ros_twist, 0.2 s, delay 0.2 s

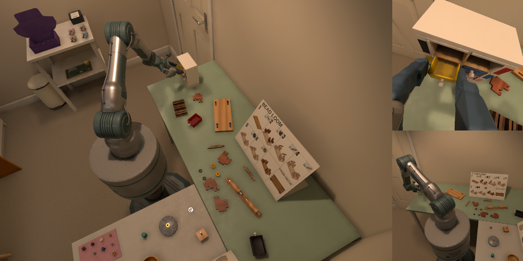R 673 233 117, 61 -30 -73, -44 -90 1, 60. Base. Camera -147 -691 1164, 39 41 -82, 61 -78 -10

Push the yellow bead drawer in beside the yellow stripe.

twist: {linear: {x: -0.027, y: 0.010, z: -0.001}, angular: {x: 0.00, y: 0.00, z: 0.00}}
gripper: {position: 0.090}
cmd_vel: {linear: {x: 0.000, y: 0.000}, angular: {z: 0.00}}
